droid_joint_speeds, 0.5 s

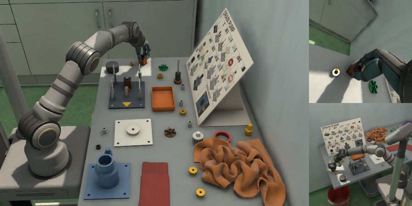R joints -41 44 26 64 -26 39 11, 384 520 32, 0 0 -100, 53 85 0, 23, tips 13 22 104, 17 58 105, 3 57 105. Torso joints 375. Base. Camera 410 -754 809, 1 77 -63, 100 -3 -1

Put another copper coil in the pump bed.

[-0.01, -0.15, -0.03, 0.07, 0.01, 0.07, 0.11, 0.90, -0.001, 0.003, -0.001, 0.000, -0.004, -0.001, 0.000, -0.004, -0.001, 0.000, 0.000, 0.000, 0.000]
